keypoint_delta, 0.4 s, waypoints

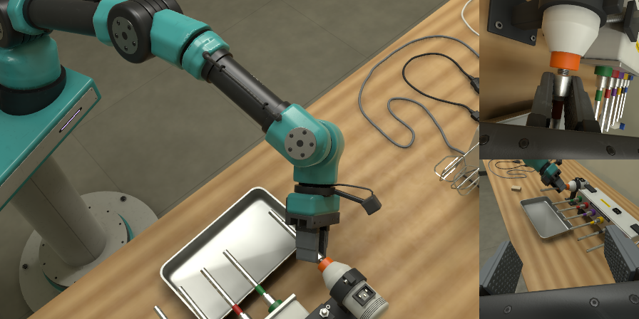R -482 689 331, 96 21 18, 24 -31 -92, 94. L 23 884 400, -12 59 -80, -54 -71 -44, 17. Camera 978, -9 82 56, 99 11 0

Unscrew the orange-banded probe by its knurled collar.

L512520510489463489464446468
